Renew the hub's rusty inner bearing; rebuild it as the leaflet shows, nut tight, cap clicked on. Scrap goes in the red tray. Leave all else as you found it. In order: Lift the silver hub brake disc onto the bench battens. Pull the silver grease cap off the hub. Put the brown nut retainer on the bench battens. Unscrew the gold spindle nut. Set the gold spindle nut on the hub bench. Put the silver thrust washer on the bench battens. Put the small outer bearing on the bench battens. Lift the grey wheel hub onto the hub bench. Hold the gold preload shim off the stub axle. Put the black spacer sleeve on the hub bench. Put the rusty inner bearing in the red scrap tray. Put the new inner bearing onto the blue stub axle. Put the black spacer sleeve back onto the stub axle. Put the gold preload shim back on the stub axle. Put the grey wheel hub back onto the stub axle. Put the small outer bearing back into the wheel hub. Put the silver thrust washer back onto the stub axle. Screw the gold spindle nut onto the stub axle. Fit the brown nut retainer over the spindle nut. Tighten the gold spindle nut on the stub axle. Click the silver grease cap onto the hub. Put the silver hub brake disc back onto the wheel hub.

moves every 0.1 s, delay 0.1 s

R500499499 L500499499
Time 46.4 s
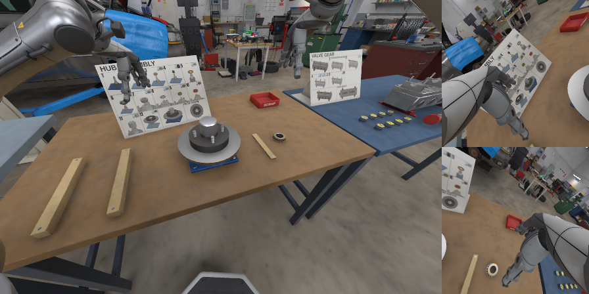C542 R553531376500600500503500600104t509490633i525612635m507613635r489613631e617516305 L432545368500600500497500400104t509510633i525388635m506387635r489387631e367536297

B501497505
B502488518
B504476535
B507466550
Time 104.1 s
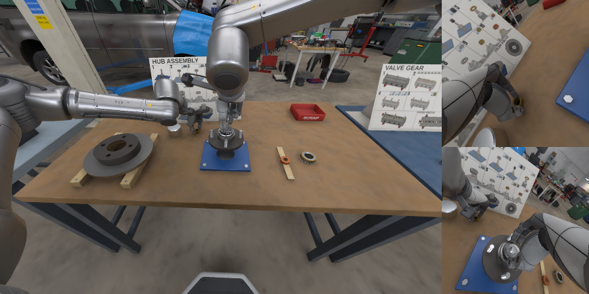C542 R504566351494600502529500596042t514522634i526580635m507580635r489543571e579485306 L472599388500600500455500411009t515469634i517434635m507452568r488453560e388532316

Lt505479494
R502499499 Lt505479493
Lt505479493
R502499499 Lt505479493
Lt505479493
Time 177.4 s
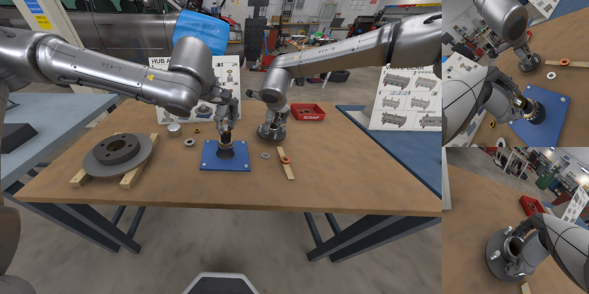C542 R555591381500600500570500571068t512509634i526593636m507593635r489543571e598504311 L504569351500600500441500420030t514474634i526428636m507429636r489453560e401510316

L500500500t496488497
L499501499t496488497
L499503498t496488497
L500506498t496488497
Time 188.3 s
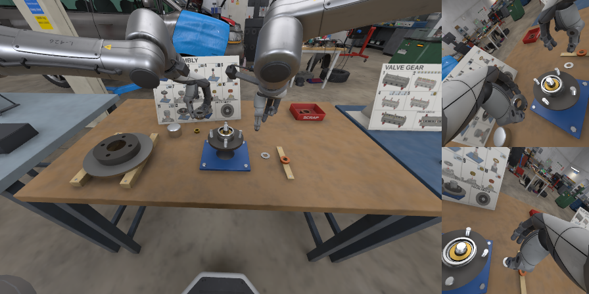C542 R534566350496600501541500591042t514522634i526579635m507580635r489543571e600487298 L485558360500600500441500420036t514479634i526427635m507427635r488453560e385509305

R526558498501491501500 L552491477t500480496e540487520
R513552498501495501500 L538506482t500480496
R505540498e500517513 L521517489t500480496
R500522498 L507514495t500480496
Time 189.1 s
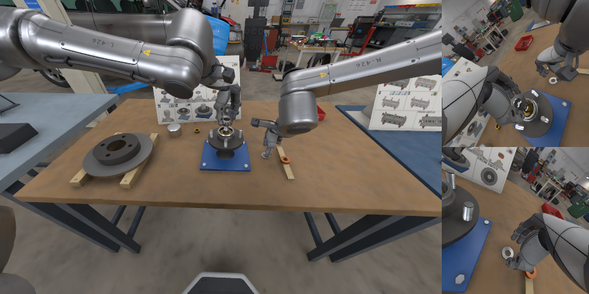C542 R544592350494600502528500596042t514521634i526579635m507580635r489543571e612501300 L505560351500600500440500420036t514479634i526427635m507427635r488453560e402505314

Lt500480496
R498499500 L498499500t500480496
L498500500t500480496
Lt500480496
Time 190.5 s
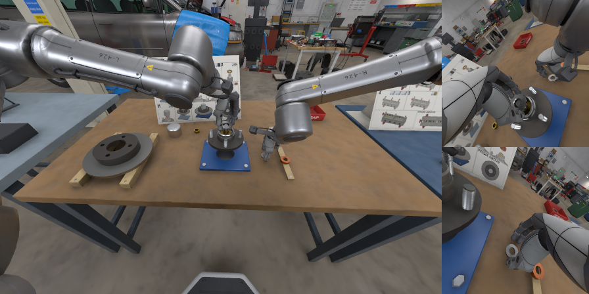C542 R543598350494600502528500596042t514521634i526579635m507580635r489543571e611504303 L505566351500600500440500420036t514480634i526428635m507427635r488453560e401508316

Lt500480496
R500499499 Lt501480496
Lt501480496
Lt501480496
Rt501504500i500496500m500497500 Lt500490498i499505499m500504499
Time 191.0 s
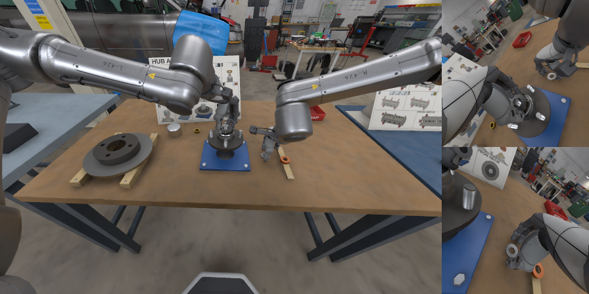C542 R543598350494600502528500596042t514521634i526579635m507580635r489543571e611504303 L505569351500600500440500420036t514480634i526428635m507428634r488453560e401510317

Rt501505500i500495500m500495500 Lt500499500i500501500m500501500
Rt501505500i500495500 Lt500501500i500499500m500499500
Rt501504500i500495500m500495500 L500501499i500499500
Rt501504500i500495500m500495500 Lt500500499i500499500m500498500
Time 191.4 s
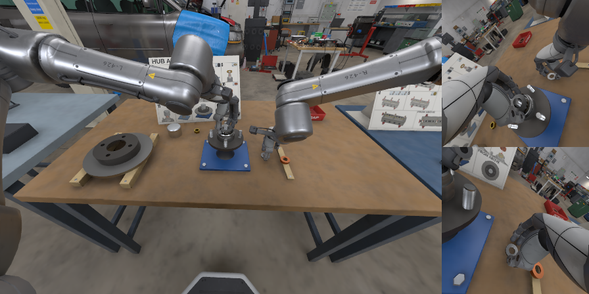C542 R543598350494600502528500596032t515526634i526574635m507575635r489543571e611504303 L505569351500600500440500420039t513482634i526427636m507427634r488453560e401510317

Rt501504500i500495500 L500500499t500501500i500499500
Rt501504500i500495500m500495500 Lt499504500i500494500m500493501
Rt501504500i500495500m500495500 Lt499506500i500488500m500486501r500502505
Rt501504500i500494500m500498500 Lt500503500i499490500m500484501r501503507
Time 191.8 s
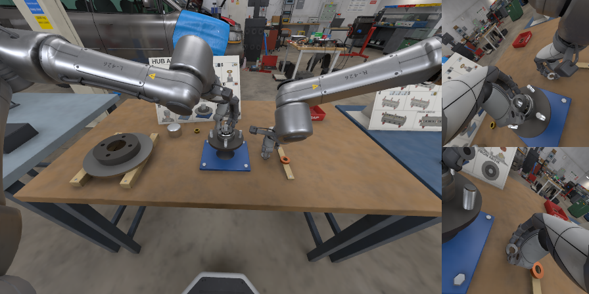C542 R543598350494600502528500596022t515530634i526568636m506570635r489543571e611504303 L505569351500600500440500420044t513484634i526423636m507425634r488453560e401510317

Rt500499500i500494500m500501500 Lt500499500i499495500m500491501r501503507
Ri500494500 Lm500500501r500501506
Ri500494500 Lt501497500m500503500r500501504
Ri500494500 Lr500500503
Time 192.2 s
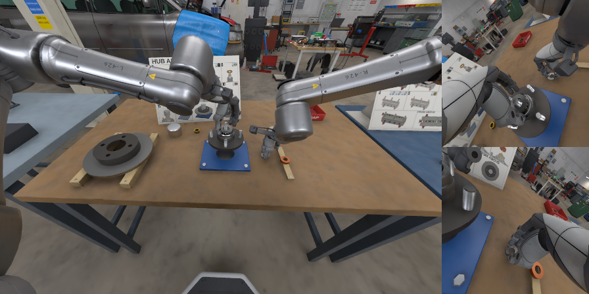C542 R543598350494600502528500596019t515531634i526561636m507570635r489543571e611504303 L505569351500600500440500420054t513485634i525415636m507413636r489456569e401510317

Rt500505499i499498499m500498499
Rt501510498i499497498m500495499r500500498
Rt501513497i498496497m500494498r500500497
Rt501512497r500500497 L499492499
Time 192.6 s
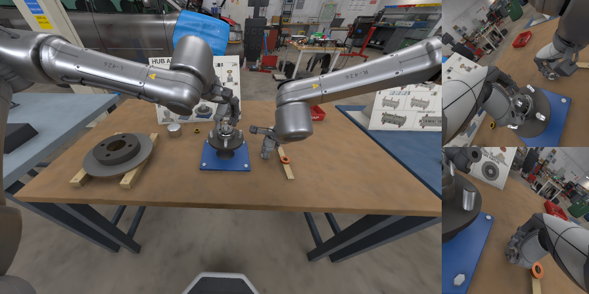C542 R543598350494600502528500596015t516532634i526560636m507567635r489543570e611504303 L505569351500600500440500420052t513484634i525415636m507415635r489456571e401510317

Rt501511497r500500497 L499480499
Rt501511497r500500497 L500477499e501485493
Rt501511497r500500497 L500486499e502491496
L500496499
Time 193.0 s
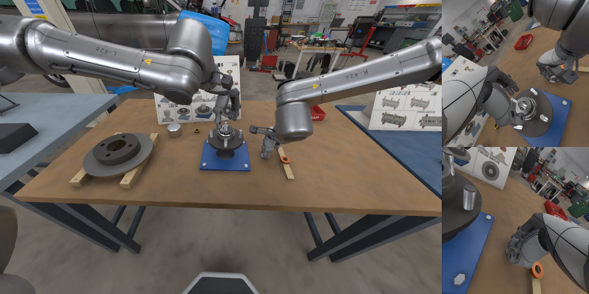C542 R543598350494600502528500596015t516533634i526560635m507567635r489543566e611504303 L505562351500600500440500420052t513484634i525415636m507415635r489456571e401507315

Rt501511497r500501497
hold
hold
Rt501511497r500501498
L500499498
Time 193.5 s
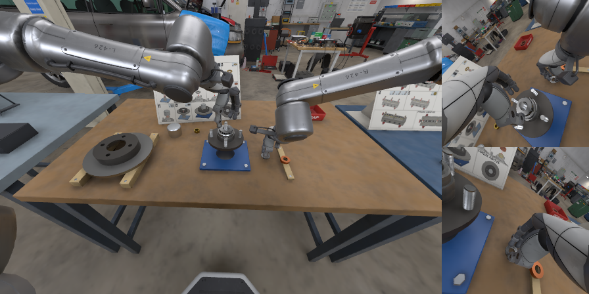C542 R543598350494600502528500596015t516533634i526560635m507567634r489544563e611504303 L505562351500600500440500420052t513484634i525415636m507415635r489456571e401506315

hold
Rt501511497r500501499
L500500499
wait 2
Lt499502501i499496501m499505498
Lt498510502i497487502m498519488
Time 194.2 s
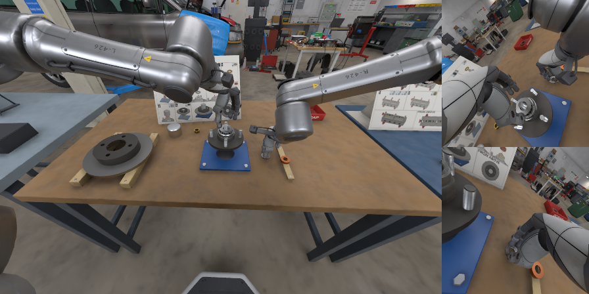C542 R543598350494600502528500596015t516533634i526560635m507567634r489546561e611504303 L505562351500600500440500420052t513484634i525415636m507415635r489456571e401506315

Lt497520501i494478500m499533469
Lt496522499i493478498m501531454
Lt498516497i494486497m502516462
Lm501505478
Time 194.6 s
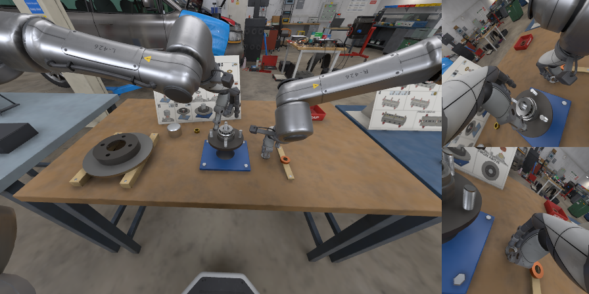C542 R543598350494600502528500596015t516533634i526560635m507567634r489546560e611504303 L505562351500600500440500420066t510503635i520393636m506448604r489456571e401506315

Lm500501491
hold
R500499499 L500498499t501497500i500502500
R500493500 L500493499t501494501i500505501
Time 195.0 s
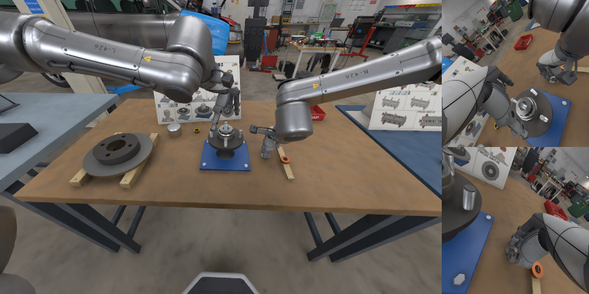C542 R543598350494600502528500596015t516533634i526560635m507567634r489546560e611504303 L505562351500600500440500420073t509509633i516388634m507453581r489456571e401506315

R500485500 L499487500t502491501i500508501
R499472499 L494480505500499500500t502490501i500509501
R497461498 L488477511500498500500t502489500i500510500
R493453499e500479485 L482483518500497500500t502489500i500510500
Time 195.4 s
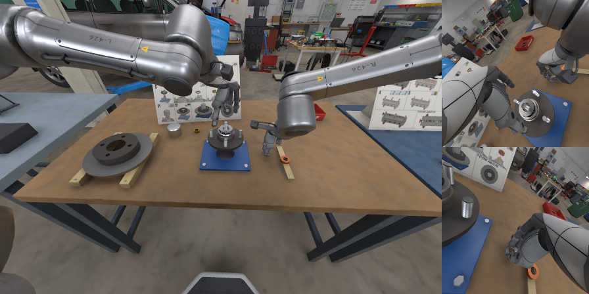C542 R543592350494600502528500596015t516533634i526560635m507567634r489546560e612501300 L504558352500600500441500419059t510500634i517396636m507453580r489456571e401504313

R490451500e496478486 L477494524500496500500t502490500i500510500
R484451501 L474500527500496500500t502490500i500511500
R478454500 L474502527501496500500t502490500i500511500
R471458500 L475503526501495500500t502490500i500511500
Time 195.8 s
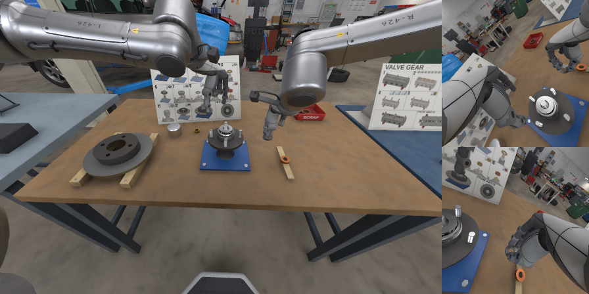C542 R540572350494600502529500596015t516533634i526560635m507567634r489546560e611492294 L495554362500600499445499417040t512487634i517410636m507453580r489456571e396504311

R465464501 L475506526501495500500t501492500i499511500e492507499
R458472501 L476510525500496500500t501494500i500505500
R453479501 L477513524500496500500t499503500
R451487501e455490516 L478518523501496500500t500498499i501507499m500500499r500500499
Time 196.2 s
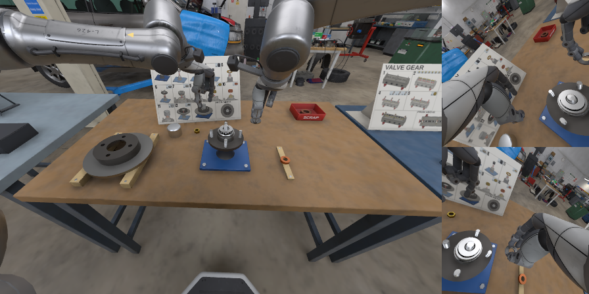C542 R525557351495600502529500596015t516533634i526560635m507567634r489546560e600485296 L485557373500600499450500413023t514477634i516422636m507453580r489456571e392508310

R453495501e455493515 L480521521501496500500t500501500i500502500m500500501r500500501
R464508500 L483525518501497500500i499500500m500500501
R479518500 L486528515501498500500t500496500i500503500m500499500r500501500
R492514500 L490531512500498500500t500499500i499500500
